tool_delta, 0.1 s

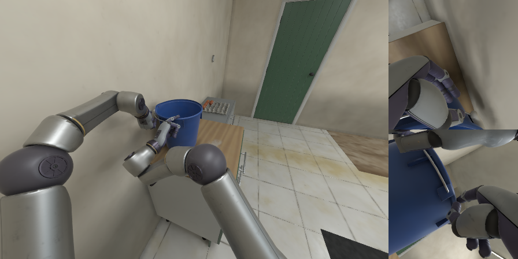R -71 361 534, 72 39 58, -2 -82 57, 0, tips 36 86 104, 29 125 133, 5 28 83, -11 25 77. L -242 329 633, 4 18 98, 10 -98 18, 21, tips 17 -33 137, 24 -70 138, 5 -70 137, -14 -71 134. Camera 576, 0 55 83, 100 0 0

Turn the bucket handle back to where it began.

R501498501500500499500t500500500i499493503m500500500r500500500 L500500500500500500499t500500500i500500500m500500500r500500500
